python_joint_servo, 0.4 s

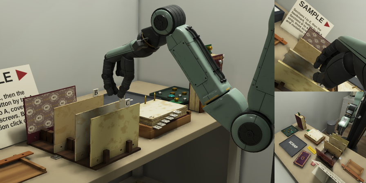R joints -52 6 136 -9 -97 7, 387 367 206, 12 9 -99, 75 64 15, 10, tips 20 42 149, 31 70 150, 9 71 150, -13 48 79. Torso joints 653. Base. Camera -849 543 535, 95 -18 -26, -18 -98 1
arm.servo_j([-0.901, 0.110, 2.375, -0.149, -1.694, 0.117])
arm.gripper.move(0.010)
arm.move_thumb(0.020, 0.042, 0.149)
arm.move_index(0.031, 0.070, 0.150)
arm.move_middle(0.009, 0.071, 0.150)
arm.move_ring(-0.013, 0.048, 0.079)
torso.move(0.653)
base.move(0.000, 0.000, 0.000)

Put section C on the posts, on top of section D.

arm.servo_j([-0.905, 0.098, 2.358, -0.144, -1.682, 0.132])
arm.gripper.move(0.009)
arm.move_thumb(0.019, 0.042, 0.149)
arm.move_ring(-0.014, 0.048, 0.079)
